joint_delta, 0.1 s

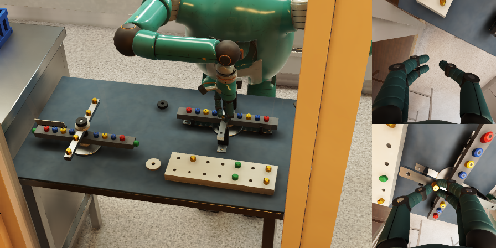R joints 126 40 -75 98 101 -93 -119, 454 19 100, -2 -3 -100, -90 -44 3, 7, tips 0 -12 145, 12 13 146, -12 12 146. L joints 134 81 -93 93 -72 89 -121, 555 296 151, 4 0 -100, -94 -34 -3, 19, tips 0 19 145, 12 -17 147, -12 -17 146. Torso joints 342. Base. Camera 1830 212 1303, -73 -17 -66, -19 98 -4

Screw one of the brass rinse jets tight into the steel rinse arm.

R501506491501507514731493t500509496i500493497m500491497 L498499499499500499499501t500500500i500500500m500500500 T501 B500500500
